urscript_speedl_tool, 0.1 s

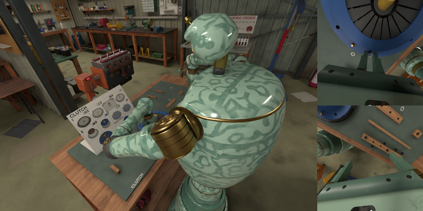R 197 539 917, 0 100 0, -15 0 99, 110. L -106 678 652, 0 100 0, 94 0 -35, 15. Base. Camera 750, -4 59 80, 100 7 0

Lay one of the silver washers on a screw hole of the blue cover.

speedl(in_tool([0.000, 0.000, 0.000, 0.00, 0.00, 0.00]), a=5) # right
rq_move(0) # right
speedl(in_tool([0.002, -0.007, 0.041, 0.00, 0.00, 0.00]), a=5) # left
rq_move(234) # left
set_base([0.000, 0.000, 0.00])
